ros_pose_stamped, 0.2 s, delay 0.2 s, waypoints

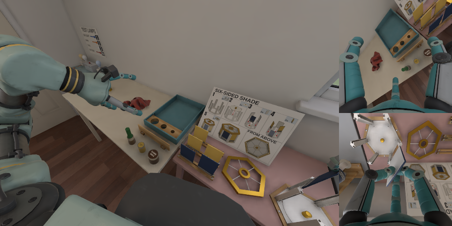R 393 -407 262, 1 1 -100, 76 65 1, 0, tips 0 -9 146, 5 5 144, -4 5 145. L 381 278 374, 66 -31 -68, -54 -83 -15, 142, tips 0 82 147, 71 -41 147, -71 -41 147. Base. Camera 104 26 607, 71 23 -66, 31 -95 0
right_pose: {position: {x: 0.3926, y: -0.4073, z: 0.2618}, orientation: {x: 0.416, y: 0.910, z: 0.005, w: 0.001}}
right_gripper: {position: 0.0000}
right_thumb: {thumb_x: 0.0000, thumb_y: -0.0087, thumb_z: 0.1456}
right_index: {index_x: 0.0050, index_y: 0.0048, index_z: 0.1443}
right_middle: {middle_x: -0.0045, middle_y: 0.0047, middle_z: 0.1455}
left_pose: {position: {x: 0.3809, y: 0.2780, z: 0.3736}, orientation: {x: 0.871, y: -0.288, z: 0.396, w: 0.046}}
left_gripper: {position: 0.1421}
left_thumb: {thumb_x: 0.0000, thumb_y: 0.0820, thumb_z: 0.1466}
left_index: {index_x: 0.0711, index_y: -0.0410, index_z: 0.1465}
left_middle: {middle_x: -0.0711, middle_y: -0.0410, middle_z: 0.1465}
base: {forward: 0.0000, left: 0.0000, turn_left: 0.000}

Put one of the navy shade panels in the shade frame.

right_pose: {position: {x: 0.3942, y: -0.4071, z: 0.2493}, orientation: {x: 0.415, y: 0.910, z: 0.005, w: 0.000}}
right_gripper: {position: 0.0433}
right_thumb: {thumb_x: 0.0000, thumb_y: 0.0224, thumb_z: 0.1218}
right_index: {index_x: -0.0281, index_y: -0.0161, index_z: 0.1091}
right_middle: {middle_x: 0.0294, middle_y: -0.0173, middle_z: 0.1081}
left_pose: {position: {x: 0.3808, y: 0.2781, z: 0.3736}, orientation: {x: 0.871, y: -0.288, z: 0.396, w: 0.046}}
base: {forward: -0.0001, left: 0.0002, turn_left: 0.000}
